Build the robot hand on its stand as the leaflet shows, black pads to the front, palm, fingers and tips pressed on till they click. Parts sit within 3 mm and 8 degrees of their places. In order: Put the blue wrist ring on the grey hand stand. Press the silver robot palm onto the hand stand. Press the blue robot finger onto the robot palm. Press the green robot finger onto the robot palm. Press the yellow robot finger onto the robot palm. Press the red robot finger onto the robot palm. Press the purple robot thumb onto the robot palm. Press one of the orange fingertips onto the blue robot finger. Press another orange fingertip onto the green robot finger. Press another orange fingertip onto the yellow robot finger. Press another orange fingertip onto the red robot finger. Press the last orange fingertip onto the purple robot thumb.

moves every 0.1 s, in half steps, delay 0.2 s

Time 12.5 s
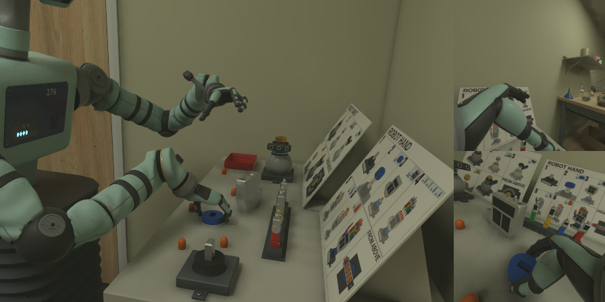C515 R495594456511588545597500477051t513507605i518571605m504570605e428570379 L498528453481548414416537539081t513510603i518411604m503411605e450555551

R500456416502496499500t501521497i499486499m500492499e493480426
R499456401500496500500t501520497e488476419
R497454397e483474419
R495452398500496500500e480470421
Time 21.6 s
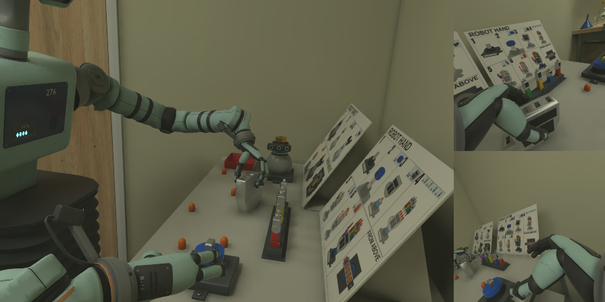C515 R489562353509538592599491493063t512501604i518577605m503577605e391560329 L518579477474585455413500549043t513492605i518436606m504437605e450552552

Lt500497500i500506500m500505500
Lt500496500i500506500m500500499
Lt500495500i500506500m500499500
Lt500494500m500498500
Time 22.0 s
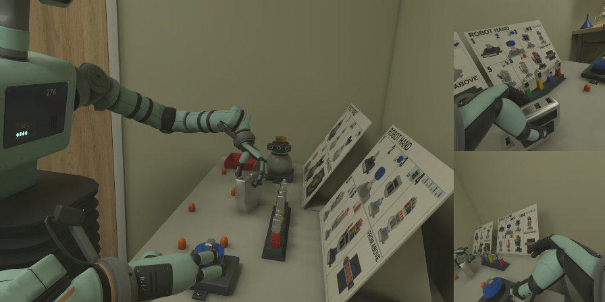C515 R489562353509538592599491493063t512501604i518577605m503577605e391560329 L518579477474585455413500549034t513488605i518442606m504441605e450552552

Lt500494499i500500499
Lt500494499i500505499m500502500
Lt501484496i499513496m500506498
L497494499t502475493i499521493m500509497
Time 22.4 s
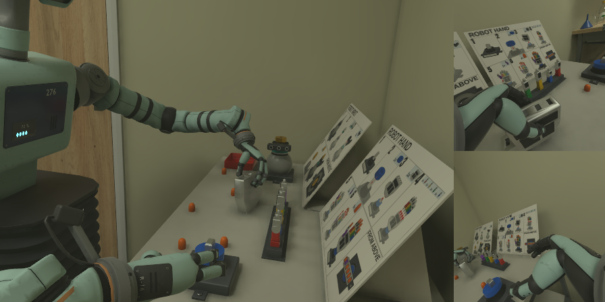C515 R489562353509538592599491493063t512501604i518577605m503577605e391560329 L518579477474585455413500549030t513484605i518443606m504440605e450552552

L496476491t503472490i499523491m500509497
L492458479500498500500t503471490i499523491m500509497
L482450453500496500500t504471490
L474446428500492500500i500523491e526492472
